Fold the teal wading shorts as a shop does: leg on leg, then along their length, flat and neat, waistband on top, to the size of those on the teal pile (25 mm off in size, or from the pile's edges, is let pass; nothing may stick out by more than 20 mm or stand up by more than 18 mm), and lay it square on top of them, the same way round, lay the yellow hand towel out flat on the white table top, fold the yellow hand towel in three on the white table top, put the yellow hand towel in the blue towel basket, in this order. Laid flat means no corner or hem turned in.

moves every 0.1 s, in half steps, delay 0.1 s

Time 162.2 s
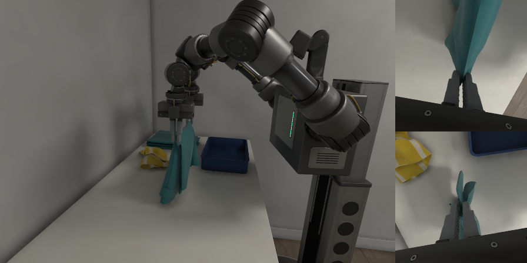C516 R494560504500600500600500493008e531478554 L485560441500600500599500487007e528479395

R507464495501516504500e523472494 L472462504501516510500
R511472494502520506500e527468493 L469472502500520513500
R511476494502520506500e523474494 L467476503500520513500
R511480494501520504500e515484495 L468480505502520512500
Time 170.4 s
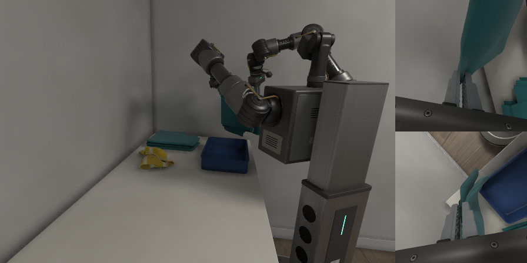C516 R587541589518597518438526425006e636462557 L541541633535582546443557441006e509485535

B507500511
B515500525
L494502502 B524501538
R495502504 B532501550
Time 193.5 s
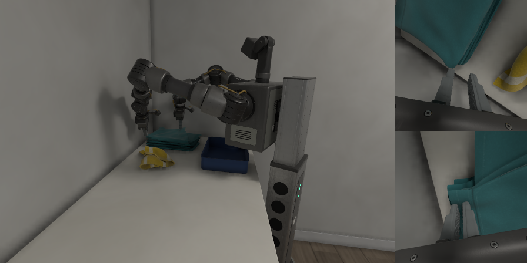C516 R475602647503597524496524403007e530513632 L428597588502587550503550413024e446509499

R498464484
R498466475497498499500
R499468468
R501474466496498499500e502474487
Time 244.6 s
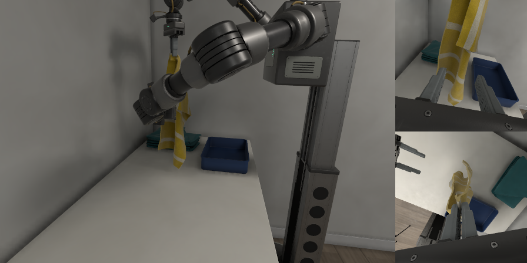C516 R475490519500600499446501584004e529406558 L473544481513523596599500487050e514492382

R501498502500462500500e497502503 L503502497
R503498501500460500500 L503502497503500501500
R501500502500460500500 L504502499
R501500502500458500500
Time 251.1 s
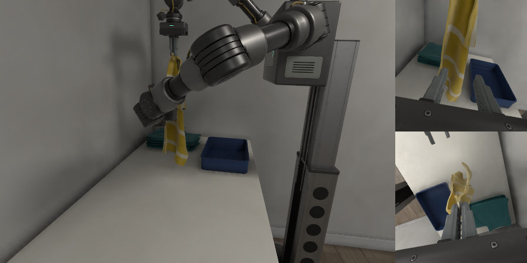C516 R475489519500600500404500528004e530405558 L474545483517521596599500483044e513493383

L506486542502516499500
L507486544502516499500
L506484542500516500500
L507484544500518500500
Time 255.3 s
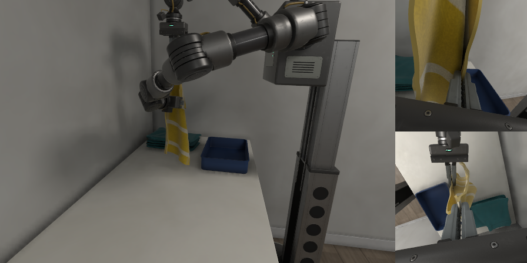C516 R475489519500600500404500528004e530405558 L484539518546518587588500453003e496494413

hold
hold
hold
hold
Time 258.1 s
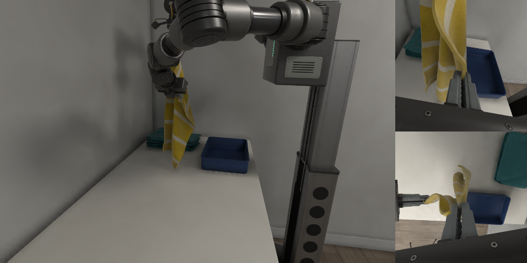C516 R474494528499600499490501599004e523412570 L483529500523550584596500474003e503472391

R488504513500540506500 L484476484478492504500e496450501
R487502511500542506500 L482472485478492504500e496444508
R485502512498542507500 L481474488478492504500
R484500514498542507500 L479470488478494504500
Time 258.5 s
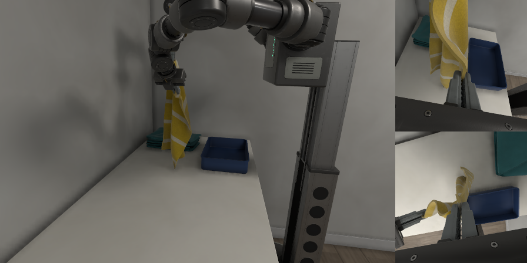C516 R472494530496600500514501599004e522414573 L481525497518560578598499478003e503463391

R484504514498540505500 L480474490476494504500
R482504515498540505500 L478472491476494504500
R481504513498540507500 L477474495476494504500
R481502513498538507500e498500505 L478474497479494505500
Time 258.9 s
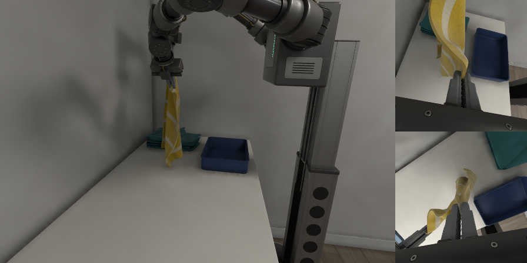C516 R468495533491600500544504590004e520416575 L476519495513573567599499483003e501453395

R484502514498536505500e501494502 L478474499479496507500
R484502514498536505500e501498502 L477474500480496509500
R484502514498536505500e496508506 L477476502478496510500
R483502517497536503500e494510508 L474476505478496510500
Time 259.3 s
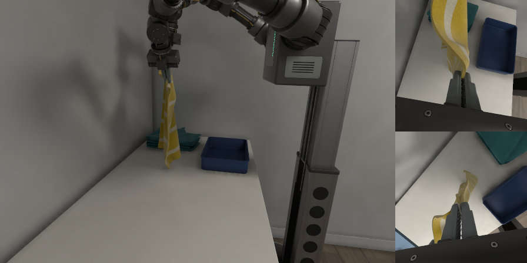C516 R465496536488599501565507576004e520416576 L472514494507582557599501486003e500444402

R483502517495536504500e494510508 L470476506478496510500
R481504517496536506500e495510510 L468478507478496510500
R481504517494538506500e494512513 L466478506479496512500
R481502517494538506500 L464476506479498514500
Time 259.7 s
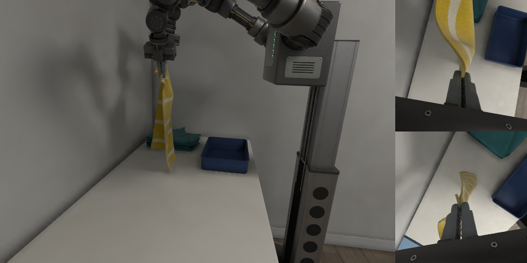C516 R461496539485599502581511558004e519419577 L466510495501590544599505488003e499435411

R483504517494538506500 L462478507477498514500
R481502517494538506500e498504507 L460478508477496514500
R479502520494540506500e502498506 L458478508477496514500
R478502521492540507500e501500508 L457478509477496514500
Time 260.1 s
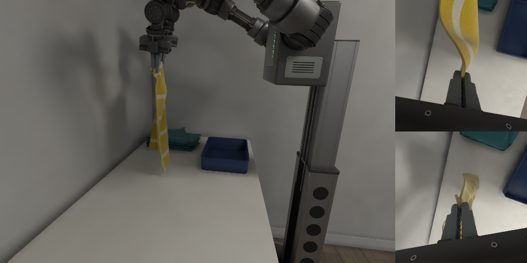C516 R457497542482598502592517534004e518421579 L459505496492595530599512489003e498427424

R479502518492540507500 L455478512476498515500
R478504521492540507500 L453478512476498517500
R479502520492538507500 L456478513478498516500
R483502517492534507500 L462482511482498515500
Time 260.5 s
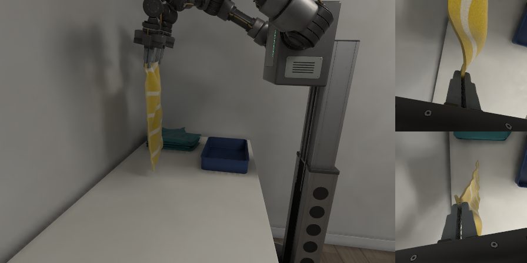C516 R453498546478597503597522507004e518422581 L450501498482597515597520488003e499421439

R487502511494526506500 L469486509485498512500
R489502506497518503500 L479490505490498508500
R494500502499510503500 L489494500
L496498499499500503500
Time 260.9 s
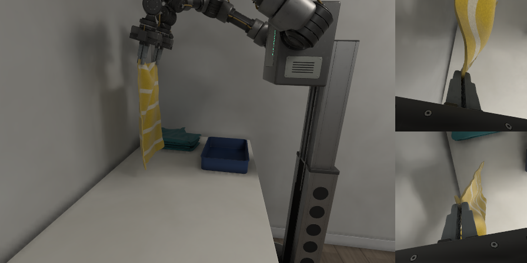C516 R450498549475597503596525488004e517424583 L443498500475597504596525487003e500420450

hold
hold
hold
B500500503
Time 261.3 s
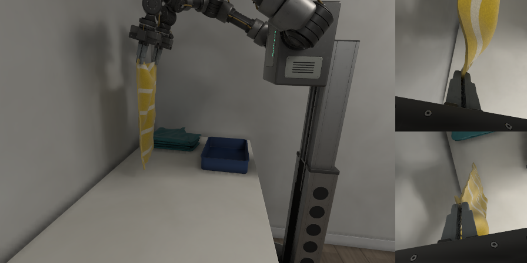C516 R449498549474597503596526486004e517424583 L443498500474597504596526487003e501420451

B500500513
B500500529
L500498494 B500500544
R500498489 L500498487 B500500556
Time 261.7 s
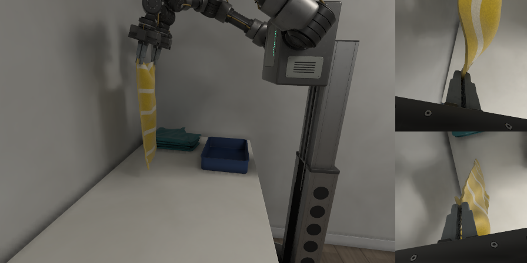C516 R448498543474597502596526490004e514424579 L443498495474597502596526490003e503420447

R500498489 B500500565
L502500493 B500500570
R501500497 B500500573
B500500571
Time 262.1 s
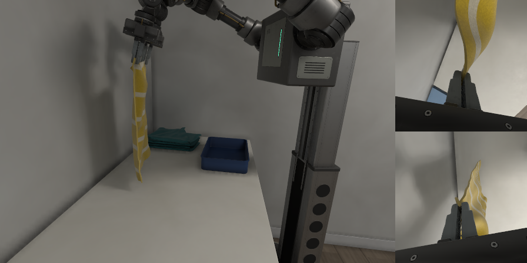C516 R444498516474597498596526505004e502424560 L447498467474597499596526505003e515419428

R503498501500498500500 L503498503 B500500564
R501498504 B500500554
B500500542
L499500504 B500500527
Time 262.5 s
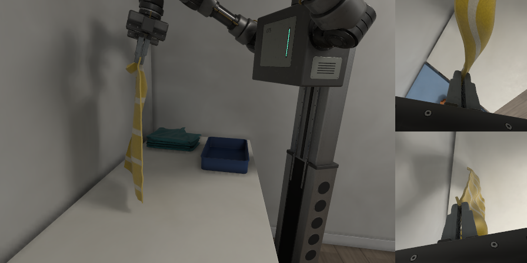C516 R445498480475597493593526526004e493424538 L459498433475596493593526526003e532419411

R500500506
R499500509 L497500510
L497498510
hold
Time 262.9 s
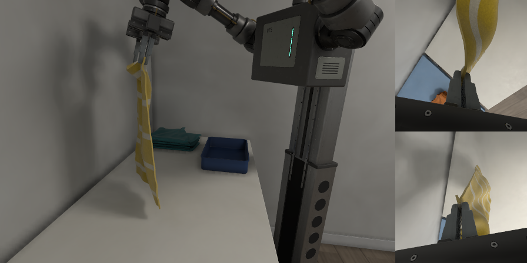C516 R447498472476597491591526531004e491424533 L463498426475596492591526531003e536420408

R500498500500500500500
hold
hold
R502500499
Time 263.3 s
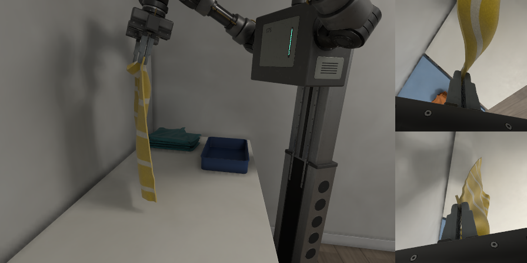C516 R446498473476597491592526531004e491424534 L462498427475597492592526531003e536420408

hold
hold
hold
hold
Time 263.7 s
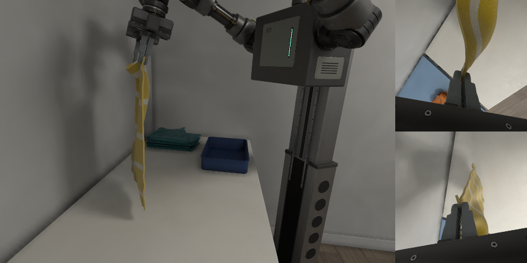C516 R446498473476597491592526531004e491424534 L462498427475596492592526531003e536419408

hold
hold
hold
hold
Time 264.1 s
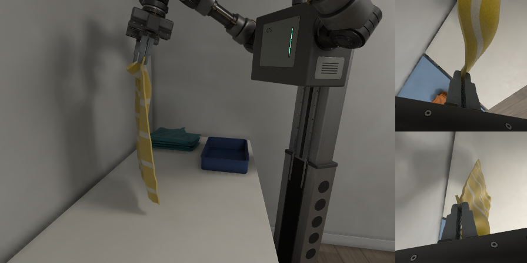C516 R447498473476597491592526531004e491424534 L462498427475596492592526531003e536419408

hold
hold
hold
hold
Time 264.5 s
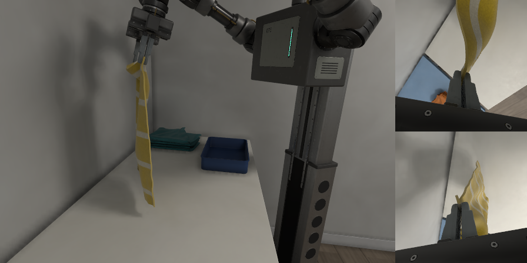C516 R446498473476597491592526531004e491424534 L462498427475596492592526531003e536419408

hold
hold
hold
hold
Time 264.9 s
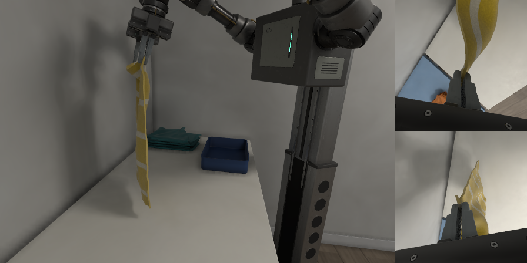C516 R447498473476597491592526531004e491424534 L462498427475596492592526531003e536419408

hold
hold
hold
hold
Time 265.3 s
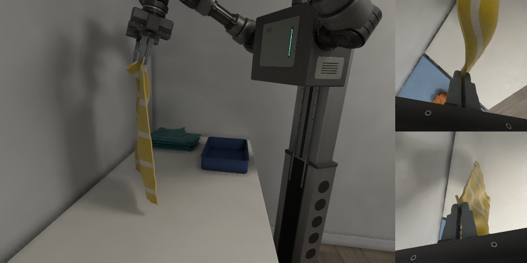C516 R447498473476597491592526531004e491424534 L462498427475596492592526531003e536419408

hold
hold
hold
hold
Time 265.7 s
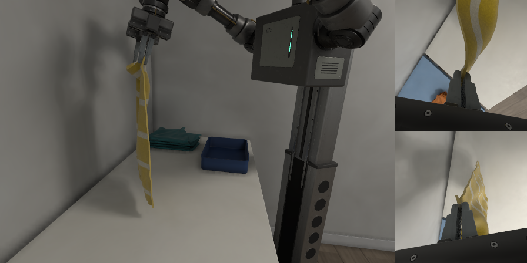C516 R447498473476597491592526531004e491424534 L462498427475596492592526531003e536419408

hold
hold
hold
hold
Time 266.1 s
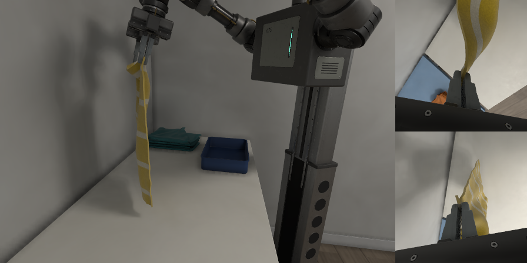C516 R447498473476597491592526531004e491424534 L462498427475596492592526531003e536419408

hold
hold
hold
hold
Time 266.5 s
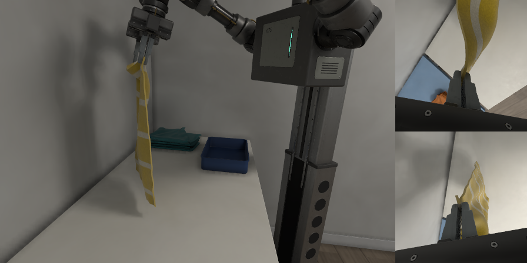C516 R447498473476597491592526531004e491424534 L462498427475596492592526531003e536419408

hold
hold
hold
hold
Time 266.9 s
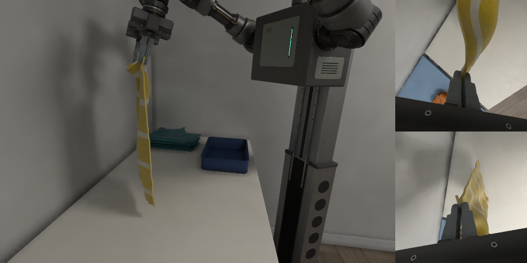C516 R447498473476597491592526531004e491424534 L462498427475596492592526531003e536419408

hold
hold
hold
hold
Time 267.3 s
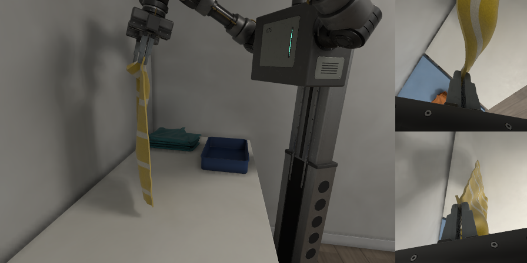C516 R447498473476597491592526531004e491424534 L462498427475596492592526531003e536419408

hold
hold
hold
hold
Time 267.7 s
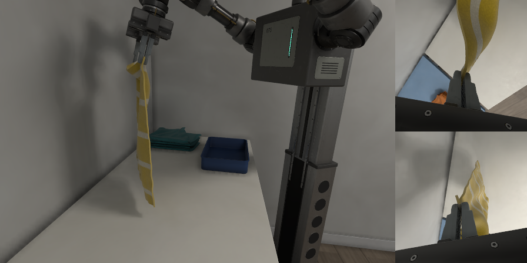C516 R447498473476597491592526531004e491424534 L462498427475596492592526531003e536419408

hold
R495502498 L496500495
R488506496 L491502486
R478514493 L482506479500498500500
R471522489501498502500 L475510473
R465528485 L472514470
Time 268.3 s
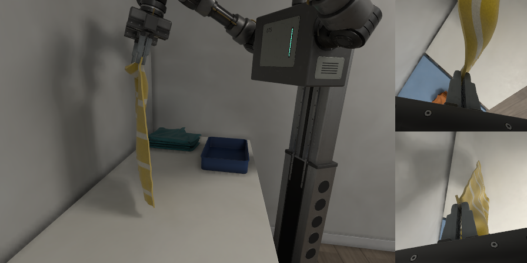C516 R444499473476597491592526530004e491425532 L461498425475597492591526531003e535421408

R461534486 L470518468
R464540487 L470526470
R469544490 L473530478
R476548492 L478538485
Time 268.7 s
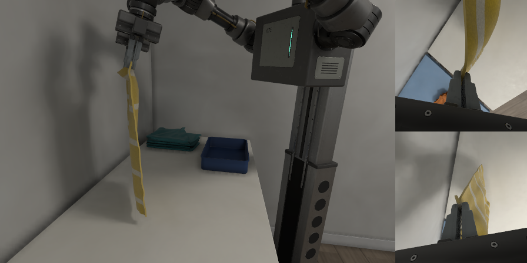C516 R437506470476597492591526531004e490432526 L455502419475597492591526531003e532425410

R481550494 L484540491
R493552498 L494546496
R504550501 L504546501
R519544506 L521544505499500503500
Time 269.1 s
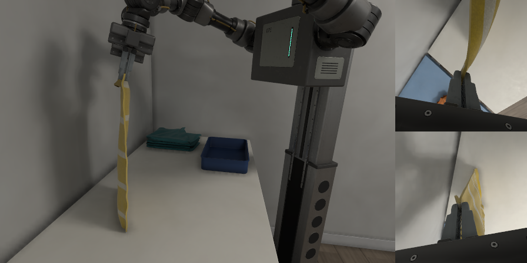C516 R433515468475597491591526531004e489439522 L451509416475597492591526531003e529431410

R531536510499500503500 L536536513
R539532514499500504500 L546532516499500504500
R543528514 L548530517
R541528515499498503500e489500534 L546530516499500504500
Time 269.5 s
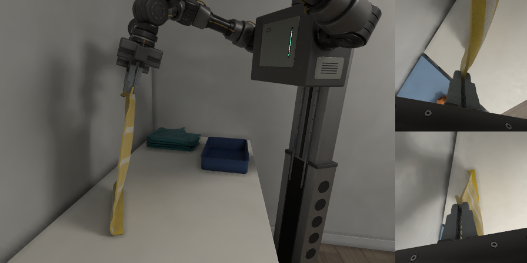C516 R438524470474596491591528531004e486442528 L457518418474596491591528531003e531433404

R539530514499498503500e490500531 L546532516
R539532514499500503500 L543534514499500503500
R541532513499500503500 L543532514
R543532514 L544532516501500502500
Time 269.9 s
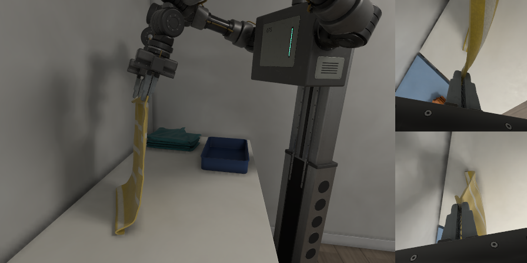C516 R446530473472595490590530531004e484443534 L466524421471595490590530531003e533433398

R543530514499500503500 L546530516501498502500
R543528514 L546530516499498503500
R541528515499498503500 L545530514499500503500
R541528515 L546532516
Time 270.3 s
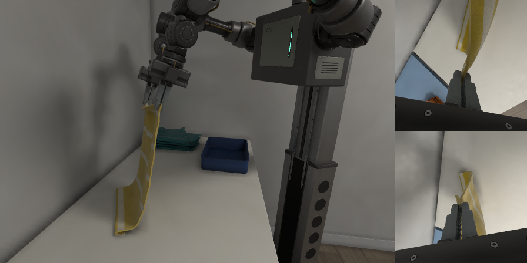C516 R454536475470595490590532530004e482445538 L474531424470595490590532531003e534435394

R541528515499500503500 L546530516501500502500
R538526512e498508501 L541526513499500503500
R534522511501500502500 L536524511
R526516508 L529518509
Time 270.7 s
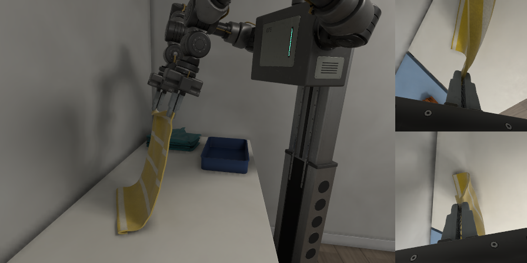C516 R461541478469594489589533530004e481448540 L482536427469594490589533531003e535438392

R519512506501500502500 L520512508
R510506505 L510506505
hold
hold
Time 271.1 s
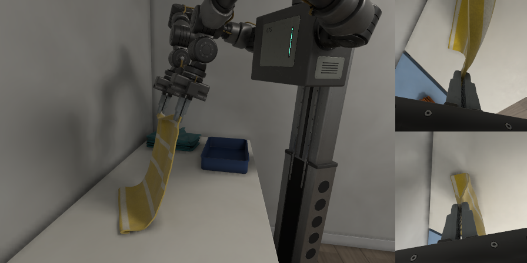C516 R466544480468594489589534530004e481449539 L487539428468594489589534530003e534439392

R500500500
hold
L500500500499500503500
hold
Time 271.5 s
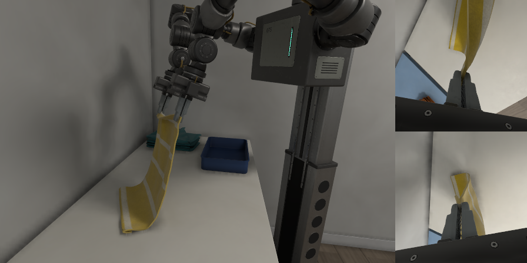C516 R466544480468594489589534530004e481449539 L487539428468594489589533530003e534439392

hold
hold
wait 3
R495496498 L495494498
R488490496 L488490496
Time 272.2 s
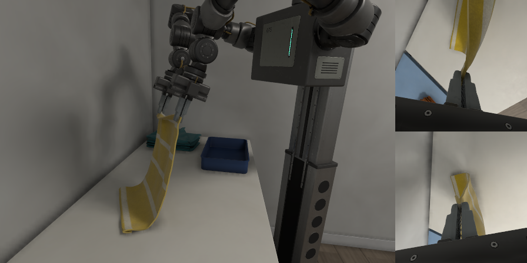C516 R466544480468594489589534530004e481449539 L487540428467594489589534530003e534439392

R480484492 L478482493502500499500
R473478490499500498500 L471478489
R466472487 L461472486501500497500
R459470487 L457470486e500482513
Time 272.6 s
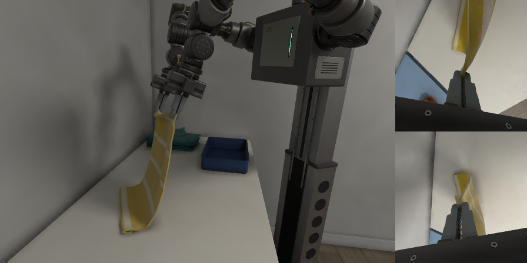C516 R463542478468594489589533530004e481447539 L483537427468594490589534530003e535438392

R459468487500500500500 L455468486
R459468487501500497500 L454466484500498500500
R459468485 L454466484
R457468486 L454466484501500497500
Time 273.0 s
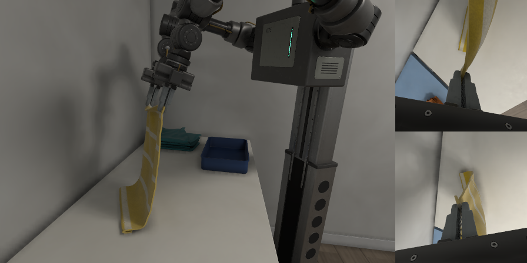C516 R455536476470595490590532530004e482445538 L475531424469595490590532531003e535435394

R457468486 L456468484
R457468486500500500500e510484480 L456468484
R459470487 L457468486
R459468487 L454466484
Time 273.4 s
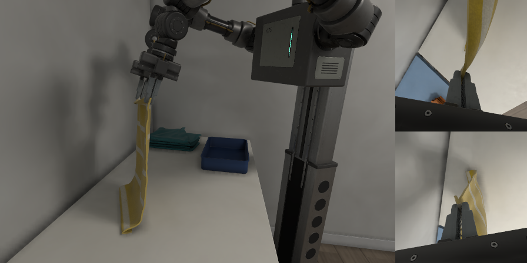C516 R446530473471595490590531530004e483443535 L466524421471595490590531531003e534434397

R459468485500498500500 L454466484500500500500
R457468486501498497500 L454466484
R457468486 L454468484499498498500
R457470486 L456468484
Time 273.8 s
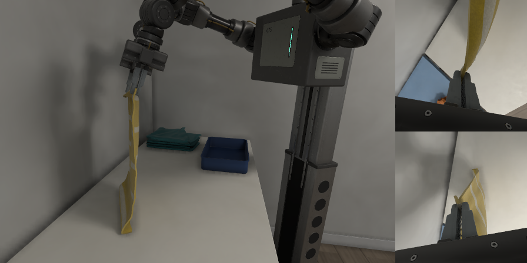C516 R438524470472595490590530531004e486441529 L457518418471595491590530531003e532433402

R459468485 L457466486
R461468486 L457464486
R464468489 L462466488e479516543
R469470490 L469472490500500500500
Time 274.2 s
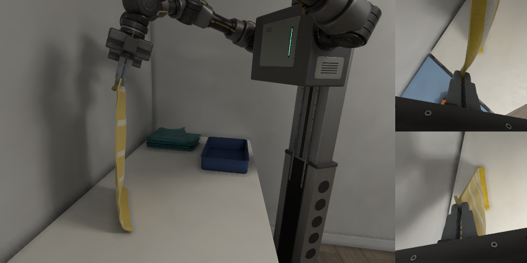C516 R431518467473596490590529531004e489442521 L449512415472596490590529531003e528433410

R476476492 L476478492
R485482493 L483482493
R492490496 L490490497
hold
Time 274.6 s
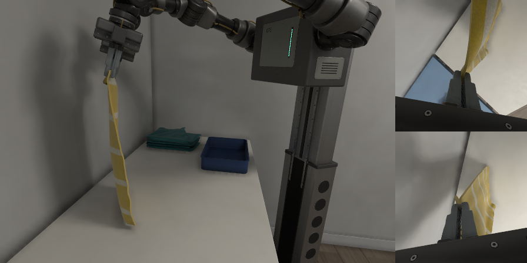C516 R425513465472596490590529531004e493444513 L443507413472596490590529531003e525436417

hold
hold
hold
hold
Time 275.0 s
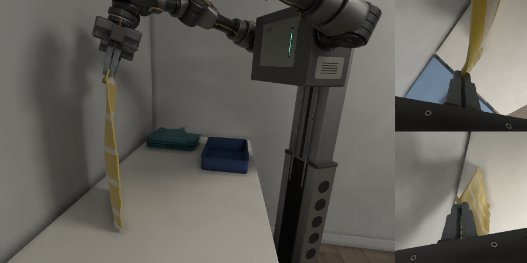C516 R424512465472596490590530531004e493445512 L442506413472596490590529531003e525436418

hold
hold
hold
hold
